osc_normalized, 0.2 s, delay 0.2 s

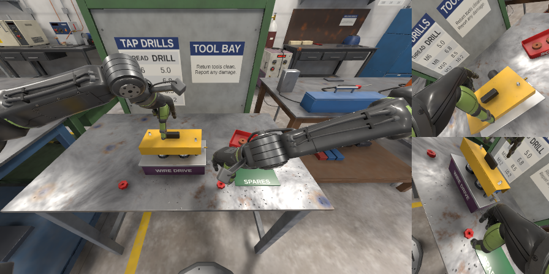R 387 -56 914, 0 0 -100, 82 58 0, 30, tips 15 16 124, 15 78 125, 6 43 74, -10 40 66, -21 39 60. L 502 126 1039, 2 -4 -100, -99 12 -3, 71, tips 15 12 123, 15 -105 124, 6 -43 75, -10 -40 69, -21 -39 61. Base. Head 0 40. Camera 107 0 1318, 76 0 -64, 0 -100 0

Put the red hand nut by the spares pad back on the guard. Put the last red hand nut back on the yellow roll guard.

[0.002, 0.002, -0.016, 0.000, 0.000, 0.000, 0.37, 0.000, 0.000, 0.000, 0.000, 0.000, 0.000, 0.000, 0.000, 0.000, 0.000, 0.000, 0.000, 0.000, 0.000, 0.000, -0.133, 0.203, -0.012, 0.010, 0.002, -0.140, -0.14, 0.000, -0.029, 0.001, 0.000, 0.068, 0.000, 0.000, 0.000, 0.000, 0.000, 0.000, 0.000, 0.000, 0.000, 0.000, 0.000, 0.000, 0.000, 0.000, 0.000]
